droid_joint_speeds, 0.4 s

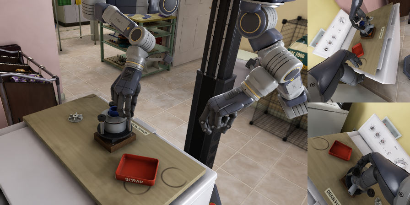R joints 17 86 -103 99 48 -63 73, 474 39 145, 0 0 -100, 92 40 0, 28, tips 15 25 124, 24 68 126, 7 68 126, -10 40 66, -21 39 60. L joints 92 42 -67 117 73 -95 -35, 366 294 172, 0 0 -100, -71 70 0, 27, tips 15 -26 124, 24 -68 125, 6 -68 125, -10 -40 66, -21 -39 59. Torso joints 724. Base. Camera 913 550 567, -64 -59 -49, -71 70 7

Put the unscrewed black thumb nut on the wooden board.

[-0.53, -0.13, 0.15, -0.32, -0.02, -1.11, 1.31, 0.71, 0.000, 0.000, 0.000, 0.000, 0.000, 0.000, 0.000, 0.000, 0.000, 0.000, 0.000, 0.000, 0.000, 0.000, 0.000, -0.01, 0.01, 0.00, 0.01, 0.00, 0.00, 0.02, 0.71, 0.000, 0.000, 0.000, 0.000, 0.000, 0.000, 0.000, 0.000, 0.000, 0.000, 0.000, 0.000, 0.000, 0.000, 0.000, -0.002, 0.000, 0.000, 0.000]
